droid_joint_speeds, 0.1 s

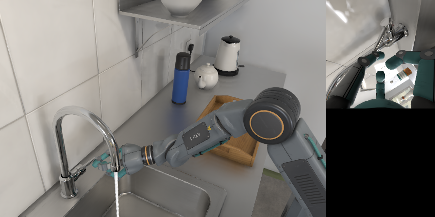R joints 97 38 104 116 52 77, 107 -703 114, 44 -85 -28, 72 52 -46, 10, tips 0 1 146, 16 10 108, -17 9 108. Torso joints 465. Camera 568 -284 712, -77 -35 -53, -45 89 6

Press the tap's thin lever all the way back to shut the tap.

[-0.02, 0.04, -0.32, -0.16, -0.22, 0.39, 0.93, 0.000, 0.000, 0.000, 0.000, 0.000, 0.000, 0.000, 0.000, 0.000, 0.000]
